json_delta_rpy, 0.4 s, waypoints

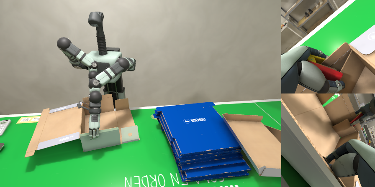R 399 35 98, 6 -15 -99, 91 40 0, 0, tips 13 36 104, 14 44 105, 5 38 53, -8 37 46. L 689 137 114, 3 -19 -98, -92 -39 5, 42, tips 14 -10 105, 18 -65 105, 4 -65 105, -11 -59 102. Base. Camera 1278 506 766, -84 -14 -53, -16 99 -1

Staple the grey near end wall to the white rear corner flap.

{"right": {"position": {"x": 0.9, "y": 0.5, "z": 1.0}, "rotation": {"roll": 0.1, "pitch": 0.0, "yaw": 0.0}, "grip": 0.01, "thumb": {"thumb_x": 3.1, "thumb_y": 25.3, "thumb_z": -13.7}, "index": {"index_x": 5.1, "index_y": -24.8, "index_z": -14.9}, "middle": {"middle_x": 0.0, "middle_y": 0.0, "middle_z": -0.2}, "ring": {"ring_x": 0.0, "ring_y": 0.1, "ring_z": 0.0}}, "left": {"position": {"x": -1.2, "y": -1.6, "z": 11.8}, "rotation": {"roll": 0.2, "pitch": 0.3, "yaw": -0.1}, "grip": 0.33, "thumb": {"thumb_x": -1.6, "thumb_y": -5.2, "thumb_z": 0.1}, "index": {"index_x": -0.4, "index_y": 0.5, "index_z": -0.2}, "middle": {"middle_x": 0.0, "middle_y": 0.6, "middle_z": -0.1}, "ring": {"ring_x": 0.1, "ring_y": -0.5, "ring_z": -0.1}}, "base": {"forward": -0.1, "left": 0.1, "turn_left": 0.0}}
